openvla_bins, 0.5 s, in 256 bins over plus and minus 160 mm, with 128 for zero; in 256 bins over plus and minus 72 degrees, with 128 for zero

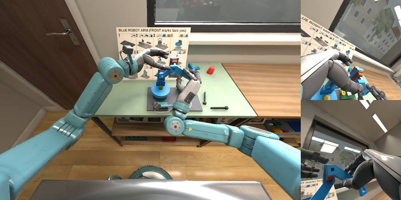R 146 -115 415, 2 -83 56, 64 -42 -64, 20, tips 13 15 125, 24 49 125, 5 52 125. L 65 -161 414, 98 15 17, -2 80 -60, 74, tips 15 -2 124, 24 -91 125, 7 -91 125. Base. Camera 1275, 0 -59 -80

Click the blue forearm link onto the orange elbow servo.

130 128 124 129 125 130 14 129 128 129 128 128 128 129 128 129 128 128 128 128 128 128 197 128 128 128 128 128 128 128 128 128 128 128 128
